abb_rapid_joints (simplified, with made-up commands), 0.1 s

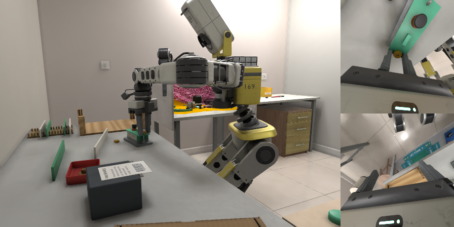R joints 101 52 -76 129 -70 103 -99, 310 -171 915, 0 0 -100, 0 100 0, 110. L joints 95 58 -96 118 -88 88 19, 385 227 805, 0 0 -100, -66 -75 0, 29. Torso joints 257. Base. Camera 284 1124 1022, 0 -99 -17, -100 1 -2
T_ROB_R: MoveAbsJ [100.7,51.7,-75.8,129.2,-70.2,102.9,-99.4], v10, fine, tool0;
T_ROB_R: g_MoveTo 110.0;
T_ROB_L: MoveAbsJ [95.2,58.4,-95.6,118.2,-88.2,87.8,18.7], v10, fine, tool0;
T_ROB_L: g_MoveTo 28.9;
Set_torso [257.3];
Set_base [0.0,0.0,0.0];

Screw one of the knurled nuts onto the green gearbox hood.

T_ROB_R: MoveAbsJ [100.6,51.7,-75.8,129.3,-70.3,102.9,-99.4], v10, fine, tool0;
T_ROB_L: MoveAbsJ [94.7,58.4,-95.0,118.2,-88.4,88.0,17.2], v30, fine, tool0;
T_ROB_L: g_MoveTo 0.0;
Set_base [0.0,0.1,0.0];
